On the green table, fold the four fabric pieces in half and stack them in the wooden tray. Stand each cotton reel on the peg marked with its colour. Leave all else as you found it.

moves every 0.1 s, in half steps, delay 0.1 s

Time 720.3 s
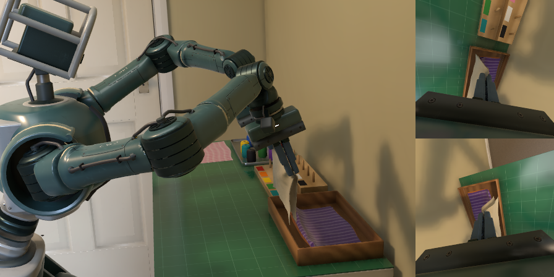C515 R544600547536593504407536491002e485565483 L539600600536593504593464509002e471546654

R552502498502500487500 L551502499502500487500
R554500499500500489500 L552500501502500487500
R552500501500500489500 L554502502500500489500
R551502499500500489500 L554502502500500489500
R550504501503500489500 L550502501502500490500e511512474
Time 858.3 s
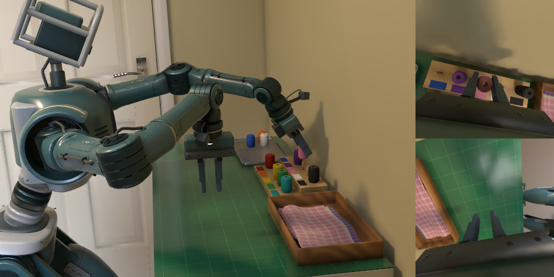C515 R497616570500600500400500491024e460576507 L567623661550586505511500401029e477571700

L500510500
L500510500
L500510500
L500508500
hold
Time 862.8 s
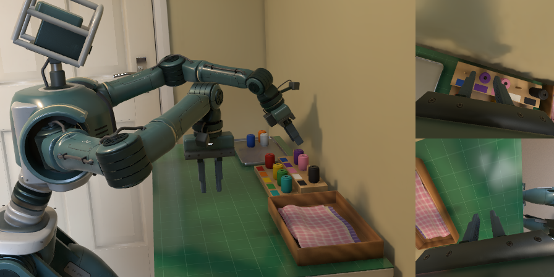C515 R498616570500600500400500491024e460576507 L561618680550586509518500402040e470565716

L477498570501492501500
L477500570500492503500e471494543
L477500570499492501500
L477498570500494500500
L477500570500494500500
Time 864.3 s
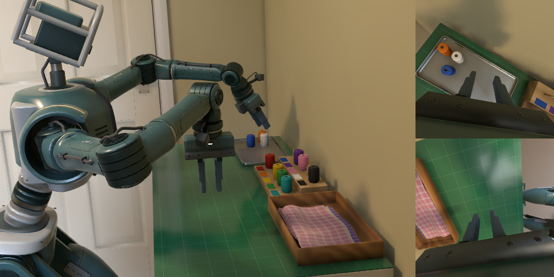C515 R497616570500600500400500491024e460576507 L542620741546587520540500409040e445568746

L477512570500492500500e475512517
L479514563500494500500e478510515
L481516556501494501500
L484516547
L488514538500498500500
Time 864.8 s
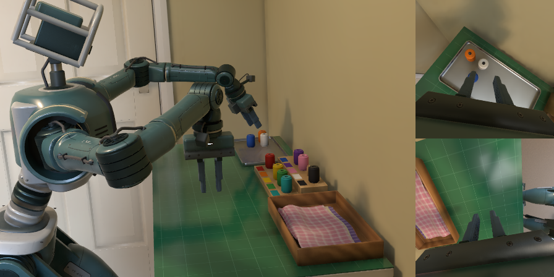C515 R497616570500600500400500491024e460576507 L537625760544587523546500411040e437572751

L490514528
L494516517
L497510508
hold
hold
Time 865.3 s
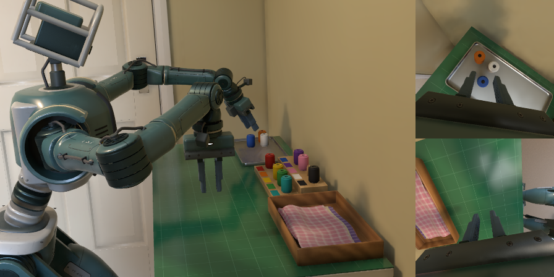C515 R497616570500600500400500491024e460576507 L535628764544587523547500412040e436573753

L500500500
L500502500
L500510500
L503518500
L503522500
L500524500
L500524500
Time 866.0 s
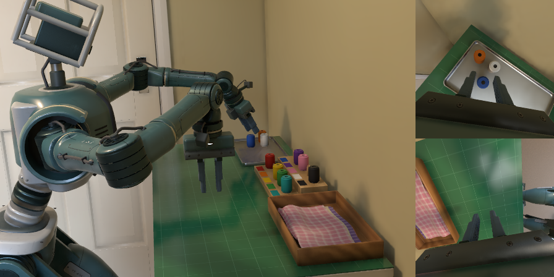C515 R497616570500600500400500491024e460576507 L536632764544587523547500412040e436575752

L500522500
L500522500
L500524500
L500524500
L500522500
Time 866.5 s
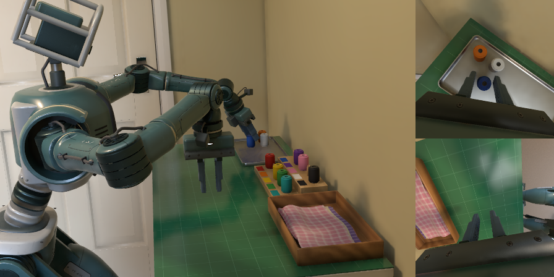C515 R497616570500600500400500491024e460576507 L536638764544587523547500412040e437577752

L500514500
hold
hold
hold
L500500500500498500461
hold
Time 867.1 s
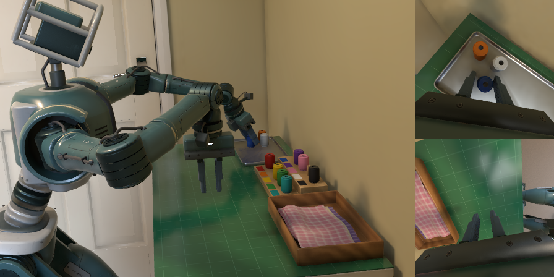C515 R497616570500600500400500491024e460576507 L536641764544587523547500412040e437578752

hold
hold
hold
hold
L500486500
L500472500e494484500
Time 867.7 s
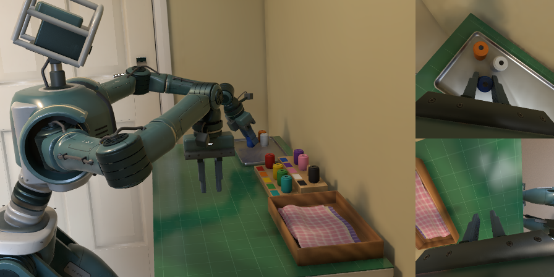C515 R497616570500600500400500491024e460576507 L535640764544587524548500412028e437578752

L500464500
L501464499
L501464499
L502462496500502500500
L503464492
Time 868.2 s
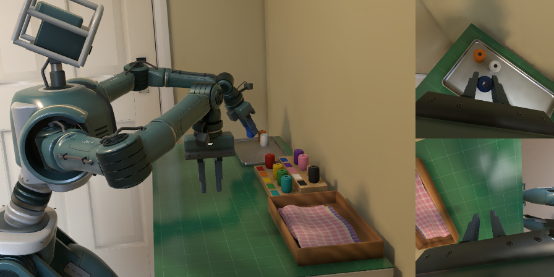C515 R497616570500600500400500491024e460576507 L536629764544587524547500412028e436574752

L505468487500502500500
L509474481
L511480474500504500500
L516482464500506500500
L519484453500508500500
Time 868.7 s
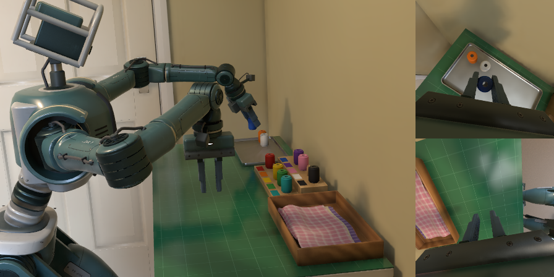C515 R497616570500600500400500491024e460576507 L538622758545587522544500410028e438572751

L524484443500508500500e519484485
L527486435500510500500e526482481
L530486429500510500500e529486479
L530488426500510500500e532488476
L532490422500512500500
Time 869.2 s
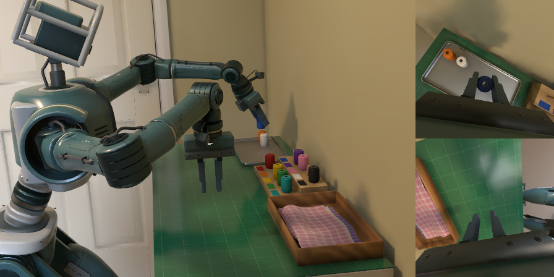C515 R497616570500600500400500491024e460576507 L545619739547587518536500407028e446568745

L532492419500512500500
L532494419500512500500
L532494422499512499500
L532494425499512499500e535492465
L528498430500510500500e534490463
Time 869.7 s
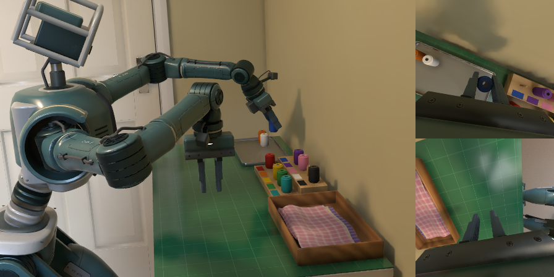C515 R497616570500600500400500491024e460576507 L554617717549587512525500403028e456566736

L528498430500510500500
L529502428500512500500
L529504428500514500500
L527504432499512499500
L524506443499508499500
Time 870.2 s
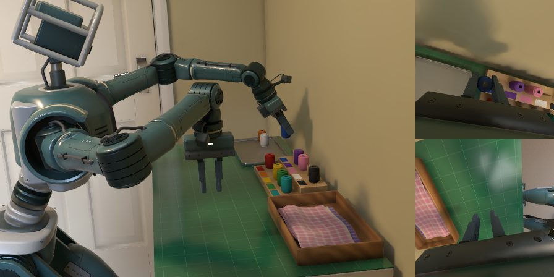C515 R497616570500600500400500491024e460576507 L561617697549587507514500401028e465567725

L519506456500506500500
L511510471500504500500e512498478
L505514485
L502518493
L503520494
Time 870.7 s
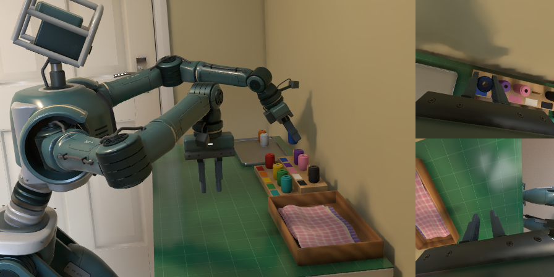C515 R497616570500600500400500491024e460576507 L564621690550587505511499401028e469568720

L502514496
hold
hold
hold
L500502500
L500506500
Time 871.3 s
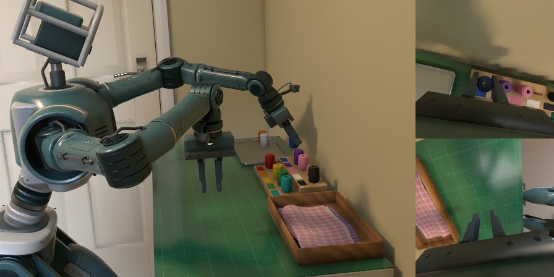C515 R497616570500600500400500491024e460576507 L564623689550587505511500401028e469569720

L500508500
L500508500
L500508500
L500510500
L500510500
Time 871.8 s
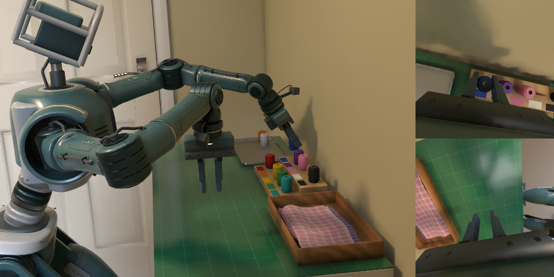C515 R497616570500600500400500491024e460576507 L564625689550587505511500401028e469570720

L500510500
hold
hold
hold
L500506500
L500512500
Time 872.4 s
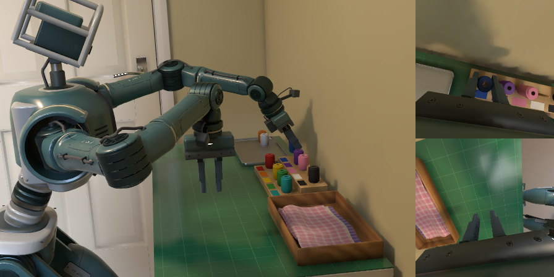C515 R497616570500600500400500491024e460576507 L564626689550587505511500401028e469571720

L500516500
L500516500
L500516500
L500516500
hold
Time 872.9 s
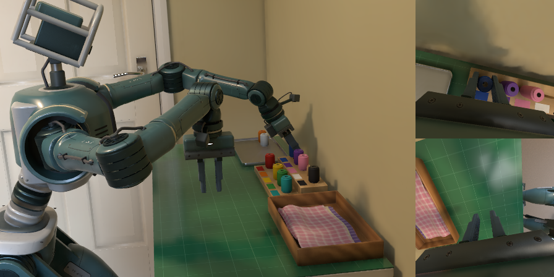C515 R497616570500600500400500491024e460576507 L564631689550587505511500401028e470573720

hold
hold
hold
L500500500500500500511
hold
hold
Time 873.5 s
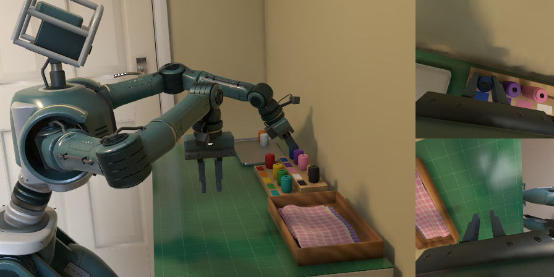C515 R497616570500600500400500491024e460576507 L564631689550587505511500401036e470573720

hold
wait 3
L500494500
L500486500
L500476500
L500472500
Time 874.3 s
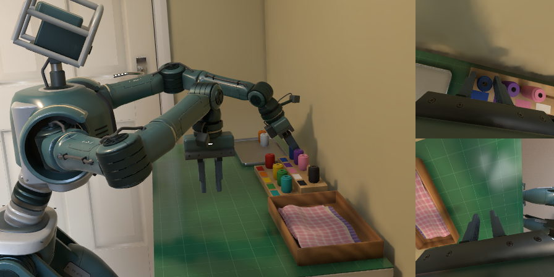C515 R497616570500600500400500491024e460576507 L564629689550587505511500401039e470572720

L500470500
L500470500
L500466500
L500468500e499482496
L500480500e499484496
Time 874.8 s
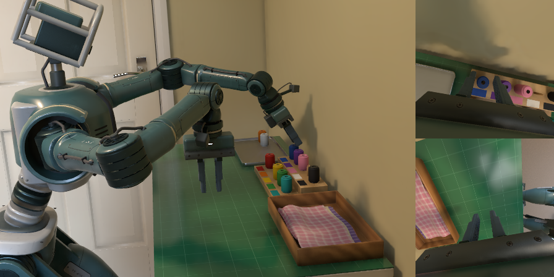C515 R497616570500600500400500491024e460576507 L564620689550587505511499401039e469568720

hold
hold
hold
L493498534500490500500
L484494569500480500500
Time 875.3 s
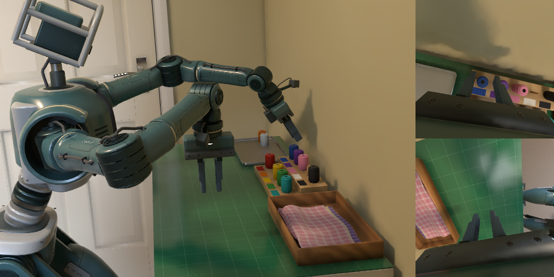C515 R498616570500600500400500491024e460576507 L563619692550587507514500401039e468567721

L482492584500478500500
L482496581500478500500
L482498579500478500500e479494527
L481498580501476501500e481494523
L482498579501476501500e478498523
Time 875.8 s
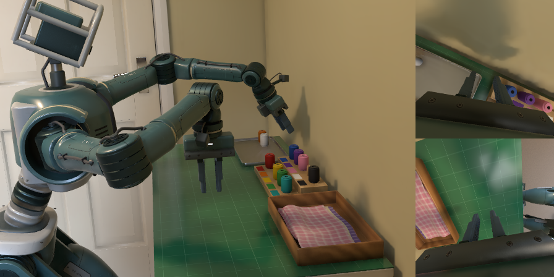C515 R497616570500600500400500491024e460576507 L559617714547587517535500406039e462566730

L484500580500478500500e481500523
L482502581500476500500e481500520
L479504584500474500500
L479506587500474500500
L479508590501472501500
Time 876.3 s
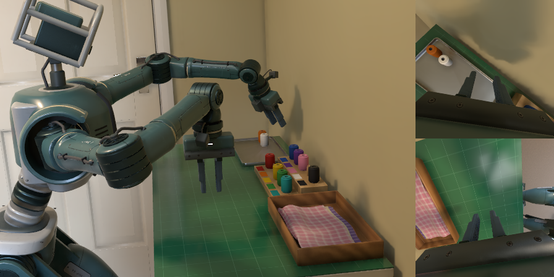C515 R497616570500600500400500491024e460576507 L554618738542587527556499417039e457567736

L479510593501470501500
L479512590501470499500
L478514588501472499500e495508507
L480516581500474500500e501508501
L483514573500478500500e504510499
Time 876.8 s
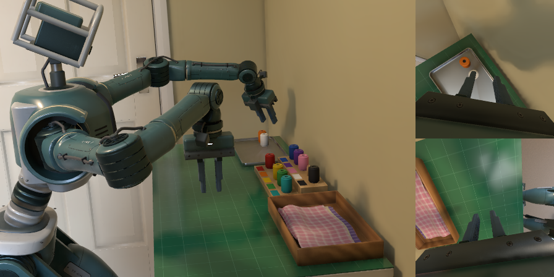C515 R497616570500600500400500491024e460576507 L549622762532587538577500436039e456570738

L484516566501482501500
L488516555501488501500
L491516543501492499500
L493516531501496499500
L495516521
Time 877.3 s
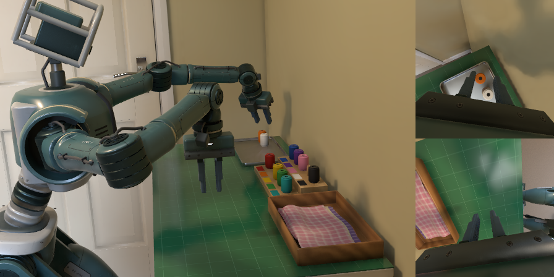C515 R497616570500600500400500491024e460576507 L546626777528587542583500444039e457574737

L498510510
hold
hold
hold
L501508499
L503518497
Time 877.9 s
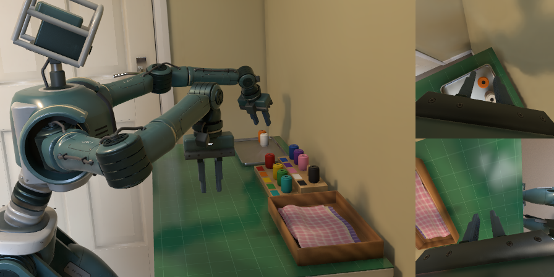C515 R497616570500600500400500491024e460576507 L546628778528586542583500444039e457575738

L503524497
L501522499
L500522500
L500522500
L500524500
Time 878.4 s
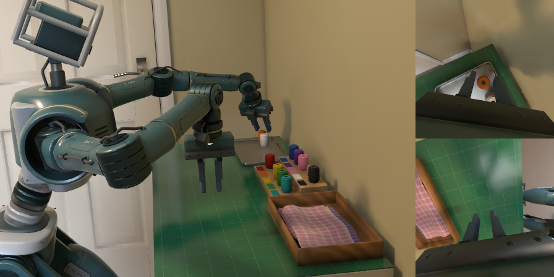C515 R497616570500600500400500491024e460576507 L546634777528586542583500444039e458578737

L500526500
L500524500
L500522500
L500514500
hold
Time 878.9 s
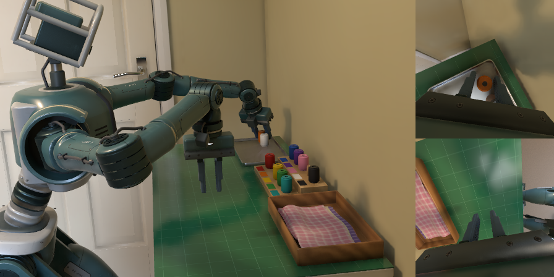C515 R497616570500600500400500491024e460576507 L546641777528587542583500444039e458581737

hold
L500500500500500500461
hold
hold
hold
hold
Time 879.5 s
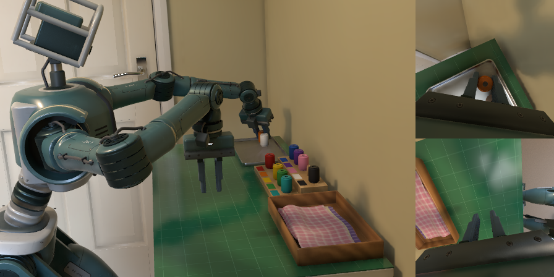C515 R497616570500600500400500491024e460576507 L546641777528586542583500444027e458582737

hold
L500486500
L500472500
L500464500
L500466500
L500462497
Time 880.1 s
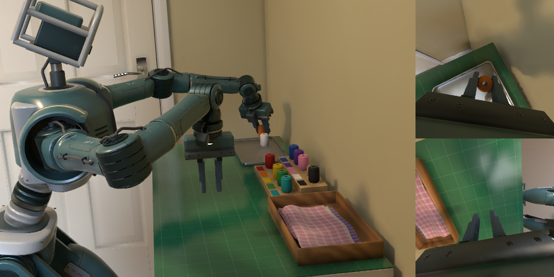C515 R497616570500600500400500491024e460576507 L546634777528587542583500444027e458579737

L500460494500502500500e499478501
L500464492e497476500
L502470487500504500500
L502476482500506500500
L501482475500508500500
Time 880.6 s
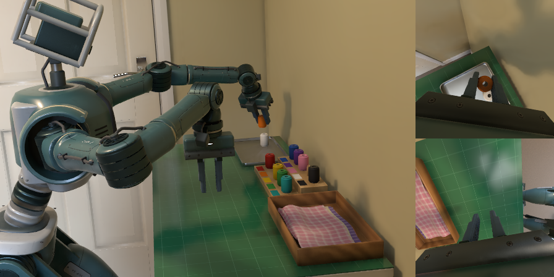C515 R497616570500600500400500491024e460576507 L546624774529586541581500442027e456573738

L500486465500510500500
L500486456499510501500
L502486446499512501500
L503488438499516499500
L502490431499516499500e487482507
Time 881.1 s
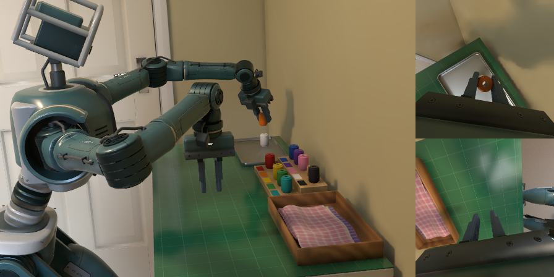C515 R498616570500600500400500491024e460576507 L546621761534586537574500432027e452570741

L502490425500518500500e494478500
L502490419499520501500
L502492417499520501500
L504492415500520500500
L504492410500520500500
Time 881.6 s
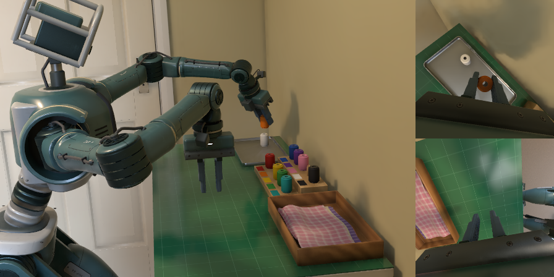C515 R497616570500600500400500491024e460576507 L546618739540586530560500420027e451566740

L502494411500520500500
L502496414500520500500e511484485
L502496414499520501500
L504496415499520501500
L502498419500520500500
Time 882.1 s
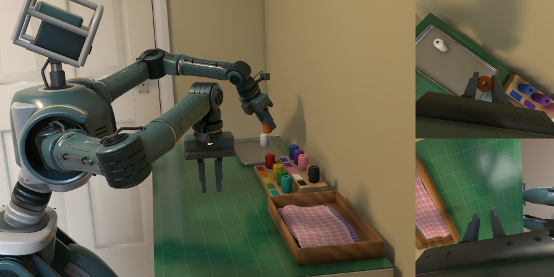C515 R497616570500600500400500491024e460576507 L547617714545587522544500410027e455563736

L502500425500518500500
L502500425499518499500
L502502425497520500500e516492479
L502504422499522501500
L501506421500522500500
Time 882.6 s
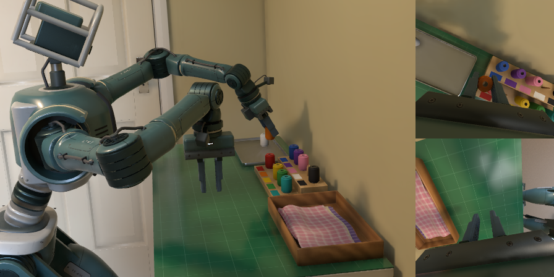C515 R497616570500600500400500491024e460576507 L547617693548587513526500404027e460561730

L500510424500520500500
L503508432500518500500
L502510446500514500500
L502514460500510500500
L500520473
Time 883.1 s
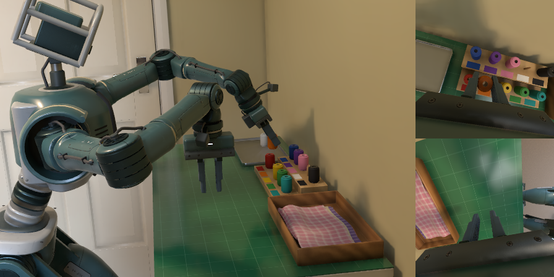C515 R497616570500600500400500491024e460576507 L547620676549587506511500401027e465563724

L499524484e507502490
L499534490
L500536494
L500526497
hold
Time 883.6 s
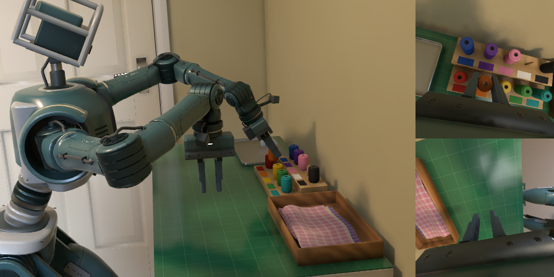C515 R498616570500600500400500491024e460576507 L547628674549587506511500401027e466565723

hold
hold
L500502500
L501506501
L501508501
L500508500
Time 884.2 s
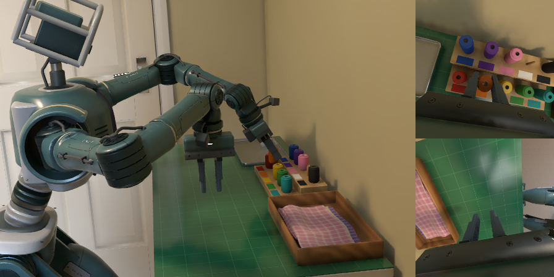C515 R497616570500600500400500491024e460576507 L547629674550587506511500401027e467566723

L499508499
L500508500
L500508500
L500508500
L500506500
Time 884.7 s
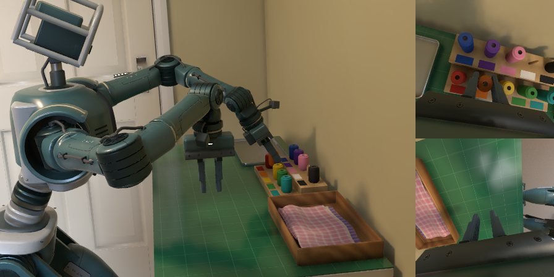C515 R497616570500600500400500491024e460576507 L547631674550587506511500401027e467567722

hold
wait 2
L500506500
L500512500
L500518500
L500518500
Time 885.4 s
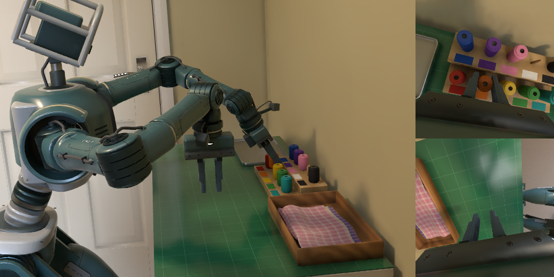C515 R497616570500600500400500491024e460576507 L547633674550587506511500401027e468568722

L500516500
L500514500
hold
hold
hold
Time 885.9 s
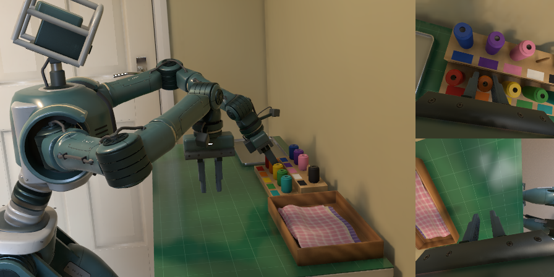C515 R497616570500600500400500491024e460576507 L547637674550587506511500401027e468570722

L500500500500500500512
hold
hold
hold
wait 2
L500496500
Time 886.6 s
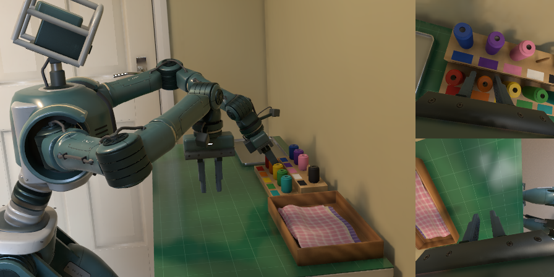C515 R497616570500600500400500491024e460576507 L547637674550587506511500401039e468570722

L500490500
L500482500
L500476500
L500470500e494480500
L500468500
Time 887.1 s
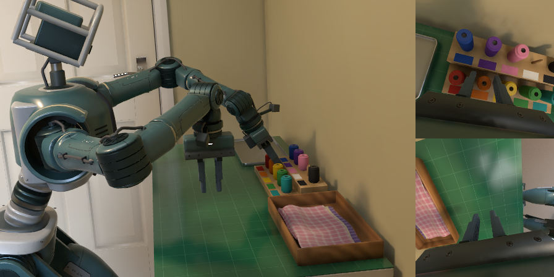C515 R497616570500600500400500491024e460576507 L547632674550587505511500401039e467567722

L499468499
L500466500
L500472500
L500486500
hold
